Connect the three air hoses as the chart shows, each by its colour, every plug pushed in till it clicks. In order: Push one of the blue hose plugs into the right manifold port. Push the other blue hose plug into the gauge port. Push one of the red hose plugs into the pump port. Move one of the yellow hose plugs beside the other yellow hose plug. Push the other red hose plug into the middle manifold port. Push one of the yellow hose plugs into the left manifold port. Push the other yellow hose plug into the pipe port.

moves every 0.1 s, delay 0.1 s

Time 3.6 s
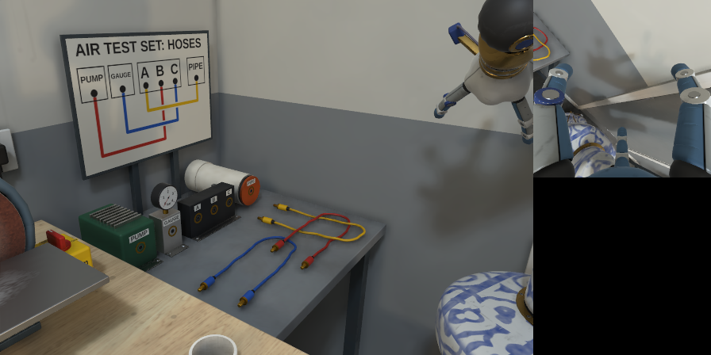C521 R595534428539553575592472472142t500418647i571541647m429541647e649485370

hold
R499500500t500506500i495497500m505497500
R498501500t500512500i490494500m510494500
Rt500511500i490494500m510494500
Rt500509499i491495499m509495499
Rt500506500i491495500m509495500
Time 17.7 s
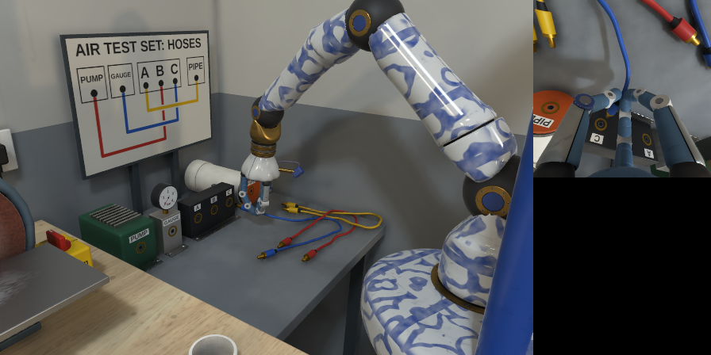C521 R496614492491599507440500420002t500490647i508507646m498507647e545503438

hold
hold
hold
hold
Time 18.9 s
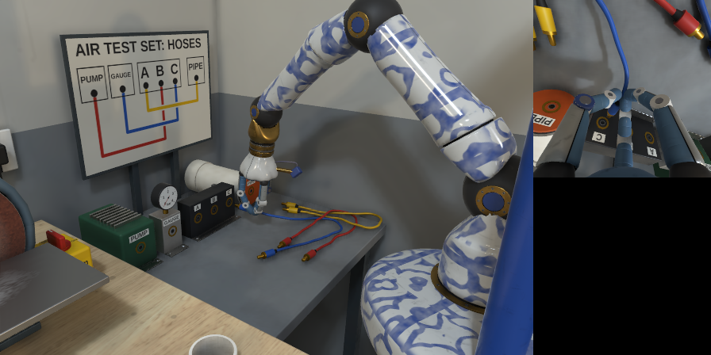C521 R494614493490599507438499422002t500490647i508507646m498507647e544503439

R492500506
R492499506
R493500505
R495500504
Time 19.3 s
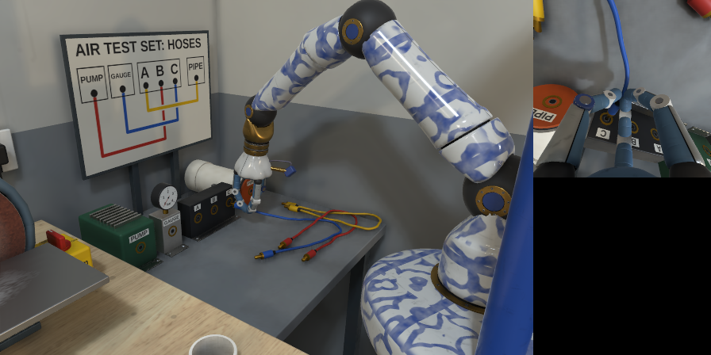C521 R490614496489599507437499422003t500490647i508507646m498507647e542507440

R496499503501501501500
R495499503502501503500
R494500504503500504500t500522487i477485482m523481479
R494500505504500505500t500525484i473483478m526478474
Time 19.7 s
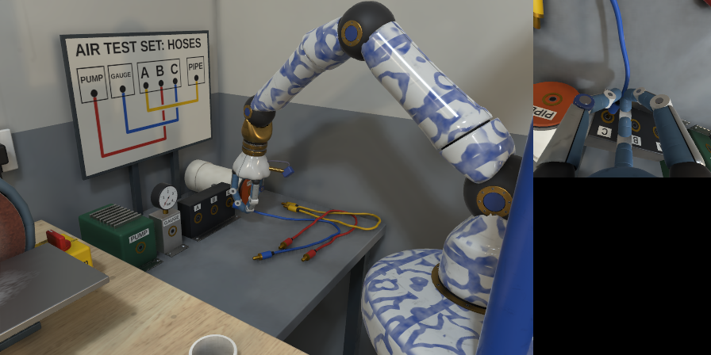C521 R489614496487599509437499423003t500490647i509507646m499507647e542506441

R494499505504500505500t500528481i470481473m529477469
R493499506503500504500t500531478i467479468m532475464
R493500506502500503500t500533475i464478464m534474459
Rt500535473i463477461m535473456
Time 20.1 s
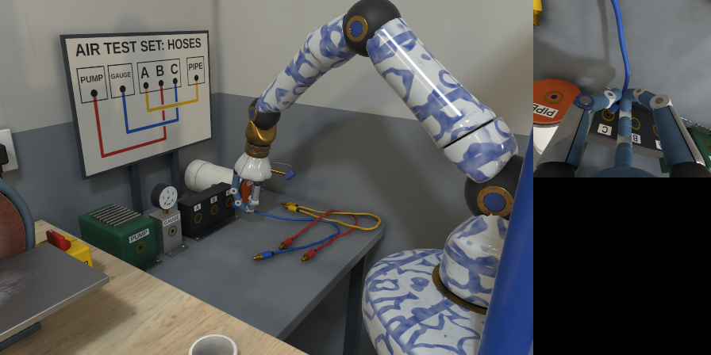C521 R489614497483598512437498423002t500491647i509506646m500507646e543505440

hold
hold
R499500501500500500500
R505499497499500498500
R511500492498500497500
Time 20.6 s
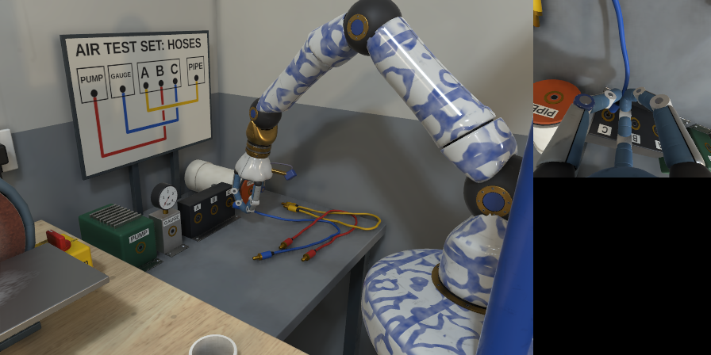C521 R490614496483598511437498422002t500491646i508506646m499506646e544505440

R516499489498500496500m535474456
R515499490498500496500t500530479i467480469m531476465
R510500493498500497500t500525484i473483477m526479474
R505500497t500520489i479486485m520482482
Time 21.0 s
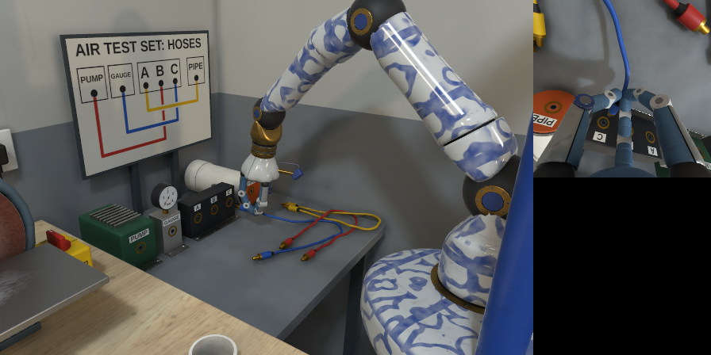C521 R496614492489599508437499422002t500491646i509506646m499506646e545502438

Rt500518490i481488486m518484484
hold
hold
hold
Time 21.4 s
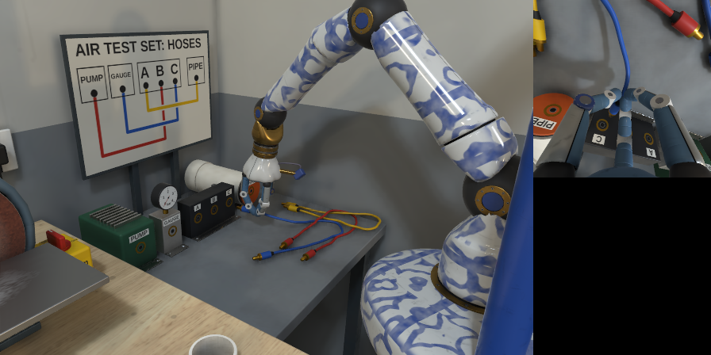C521 R496614492489599508437499423002t500490647i509506646m499507646e546502438

R500499500500502501500
R501499500501505503500
R501499499501505503500
R501499499501503502500
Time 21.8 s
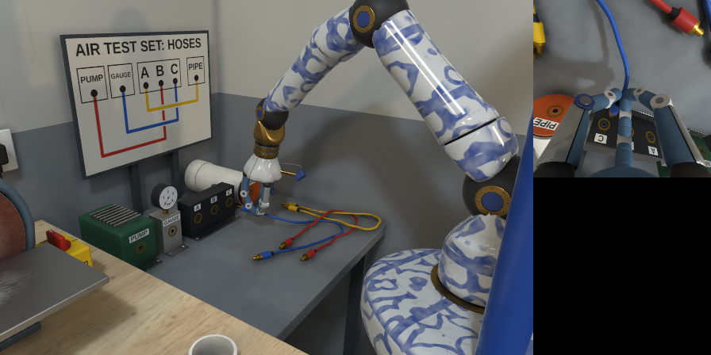C521 R496614492487599509433498425002t500490647i509506646m499507646e546501438

R500500500501501501500
hold
hold
hold
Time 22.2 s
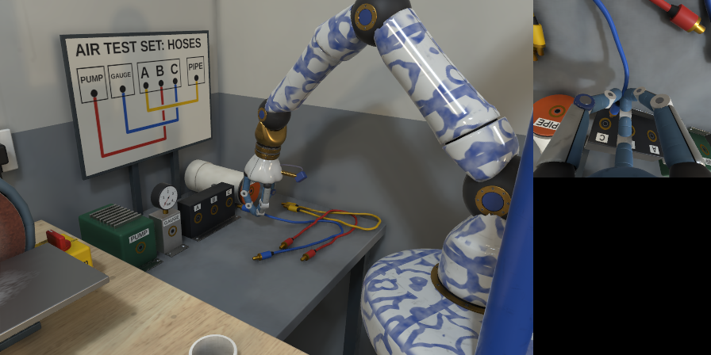C521 R496614492486598510432498426003t500491647i509507646m500507646e547500437

hold
R496499503500502500500
R493498505499503501500e493505499
R491499506499503501500e493506500
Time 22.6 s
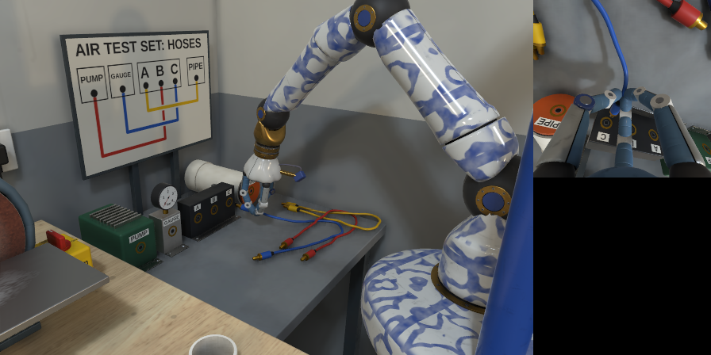C521 R495614493486598511431498428003t500491647i509506646m500507646e546501437

R491499506500503500500
R492499507500502500500
R492499506
R493500505
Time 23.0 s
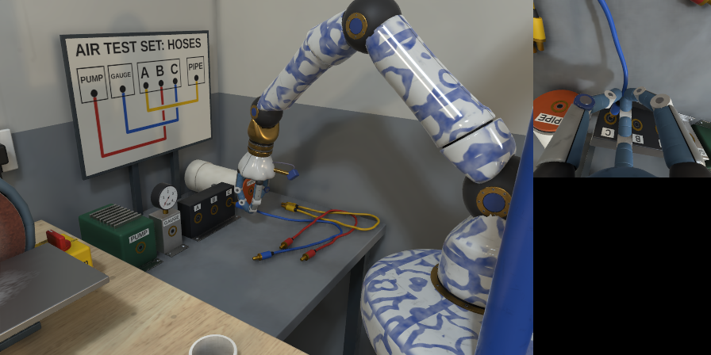C521 R491613495486598510429497430003t500491647i509506646m500507646e543503438

R494500504
R495500503
R496500503501501501500
R496500503502501503500
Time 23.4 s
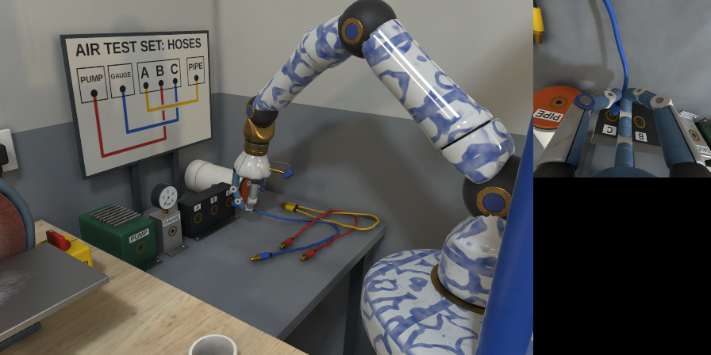C521 R489613497485598511428497430003t500491647i509506646m500507646e542506439

R496500503502500503500t500521487i476485482m521481479
R495499503502500503500t500525484i472483477m525479474
R496500503t500528481i469481473m528477469
Rt500530478i466479468m531475464
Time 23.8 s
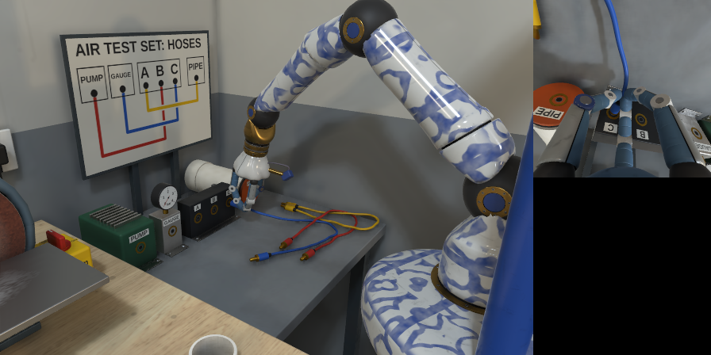C521 R488614498482598513428496430002t500491646i509506646m500507646e542505439

Rt500533475i463478463m534474459
Rt500534473i462477461m535473456
hold
hold
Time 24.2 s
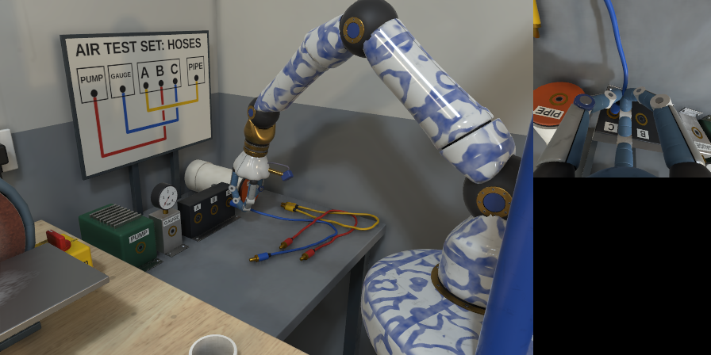C521 R488613498482598513428496430002t500491646i509506646m500507646e542505439

hold
R498501501
R497501502
R495501504
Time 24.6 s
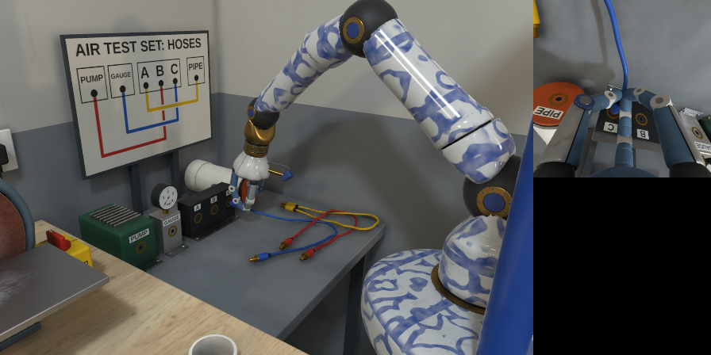C521 R488614498482598513428496430002t500491646i509506646m500507646e542505439

R493500506
R491500507501500501500
R490500508
R489500508
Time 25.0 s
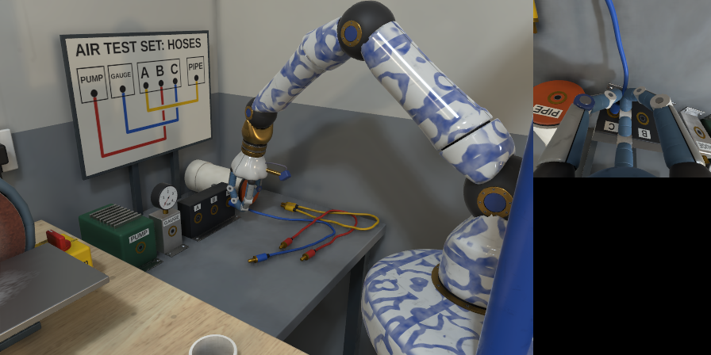C521 R487614499482598513428496430002t500491646i509506646m500506646e541507440

R488500509
hold
R491501508m533474458
R495501505
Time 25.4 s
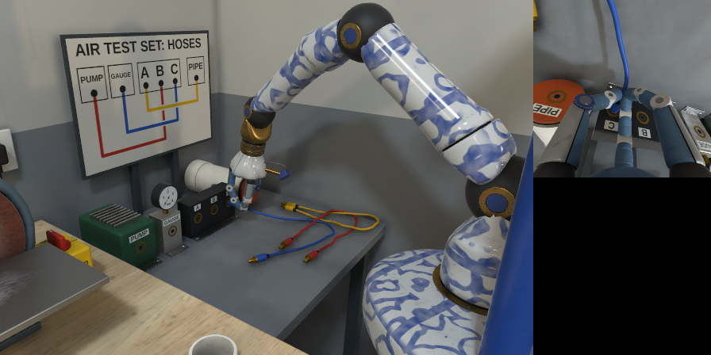C521 R486614499483598512428496430002t500491646i510506646m501506645e541508440

R499501502t500498501i499499501m495496502
R501501500i497497501
R501501500m496496501
Ri493497499
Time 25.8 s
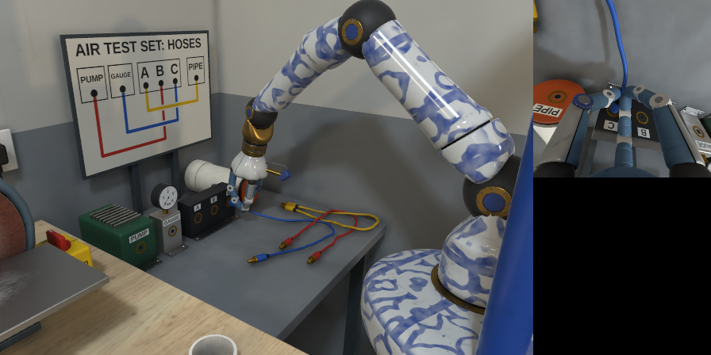C521 R487614498481597513429496430004t500488647i512505648m500505646e542506439

R500501501t500502499i491497498
R500501501
Ri490497497
Ri489496497
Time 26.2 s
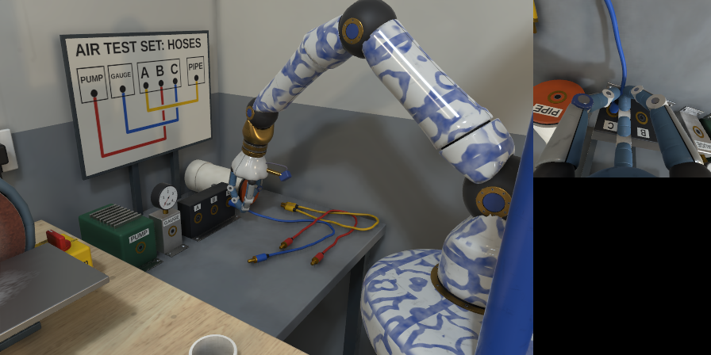C521 R487614498481597513428496430003t500488648i511504649m499505646e542506439

Rt500514493i479490487m512489491
Rt500527483i464482469m526480474
Rt500537472i455477449m536475455
Ri455477450m535475456
